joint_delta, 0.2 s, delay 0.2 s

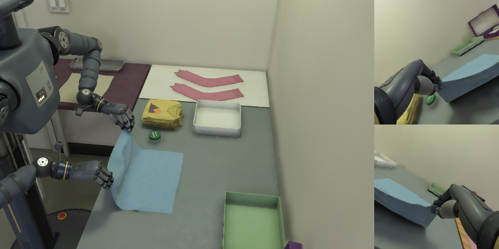R joints -20 47 -44 139 -50 -50 79, 355 -130 125, 55 19 -81, 82 9 57, 0, tips 15 39 126, 21 50 126, 4 49 126, -13 47 122, -27 49 110. L joints 12 65 -79 140 -53 -65 102, 353 159 125, 54 -20 -82, -82 9 -57, 0, tips 14 -37 126, 21 -49 125, 4 -47 126, -13 -47 122, -27 -49 109. Torso joints 762. Base. Camera 718 -981 1042, -9 79 -60, 99 12 1

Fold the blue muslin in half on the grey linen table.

R648496509530791387364500t501520492i499488496m500496498r500500500l500500500 L605499560528781508397501t503479492i499510497m501505497r500499500l500499500 B500500500
